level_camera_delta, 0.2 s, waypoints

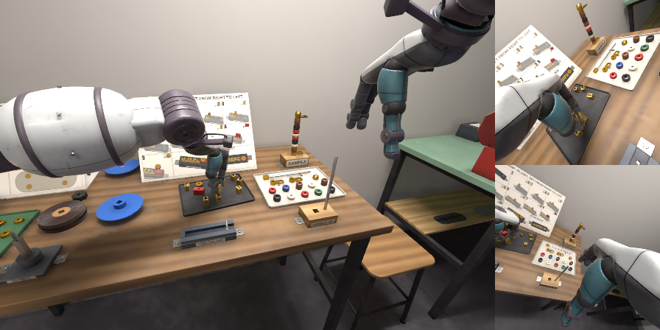R 231 141 385, 0 100 0, 3 0 100, 119, tips 21 -14 152, 30 130 154, 6 130 155. L -87 346 525, -2 100 -1, -25 -1 -97, 3, tips 21 -41 153, 24 -74 155, 9 -55 79. Camera 424, 0 48 88, 100 0 0

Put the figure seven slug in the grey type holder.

R501500500 L494499480499543498497t501491498i501510497m500500500
